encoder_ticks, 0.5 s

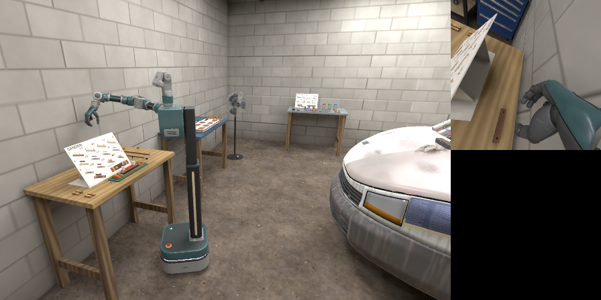R joints 100 42 -87 55 108 -78 -31, 671 -261 325, -14 -7 -99, 70 70 -14, 39, tips 15 20 125, 24 74 125, 6 74 125, -10 40 66, -21 39 60. Torso joints 784. Base. Camera -130 1754 768, -12 -94 -33, -99 13 0
3183,2530,1054,2677,3272,1158,1701,39,15,20,125,24,74,125,6,74,125,-10,40,66,-21,39,60,784,0,0,2048

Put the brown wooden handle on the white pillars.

3145,2578,975,2760,3159,1333,1974,39,15,21,125,24,73,125,6,74,125,-10,41,67,-21,39,60,785,0,0,2048
